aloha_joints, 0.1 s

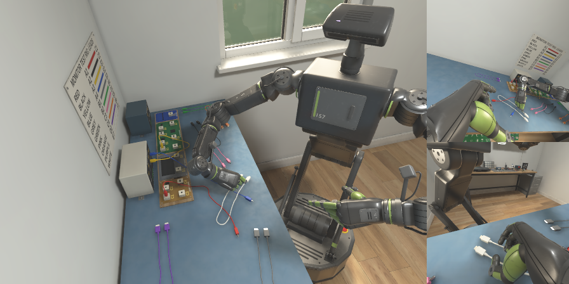R joints 41 53 -51 81 108 -101 -64, 337 -290 34, -53 -6 -85, -11 99 0, 12, tips 17 28 106, 18 66 108, 6 43 74, -10 40 66, -21 39 60. L joints 67 53 -60 100 126 -55 18, 448 82 288, -49 -71 -50, -82 57 0, 72, tips 15 12 123, 15 -106 124, 6 -43 75, -10 -40 66, -22 -39 60. Torso joints 426. Base. Camera 976 112 898, -60 -47 -65, -56 83 -9
[1.165, 0.925, -1.047, 1.739, 2.206, -0.953, 0.312, 0.75, 0.015, 0.012, 0.123, 0.015, -0.106, 0.124, 0.006, -0.043, 0.075, -0.010, -0.040, 0.066, -0.022, -0.039, 0.060, 0.711, 0.921, -0.884, 1.410, 1.877, -1.754, -1.117, 0.12, 0.017, 0.028, 0.106, 0.018, 0.066, 0.108, 0.006, 0.043, 0.074, -0.010, 0.040, 0.066, -0.021, 0.039, 0.060, 0.426, 0.000, 0.000, 0.000]

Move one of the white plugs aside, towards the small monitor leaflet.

[1.165, 0.926, -1.047, 1.741, 2.205, -0.952, 0.313, 0.75, 0.015, 0.012, 0.123, 0.015, -0.106, 0.124, 0.006, -0.043, 0.075, -0.010, -0.040, 0.067, -0.021, -0.040, 0.060, 0.670, 0.954, -0.867, 1.436, 1.884, -1.700, -1.118, 0.13, 0.017, 0.028, 0.106, 0.018, 0.066, 0.108, 0.006, 0.043, 0.074, -0.010, 0.040, 0.066, -0.021, 0.039, 0.060, 0.426, 0.000, 0.000, 0.000]
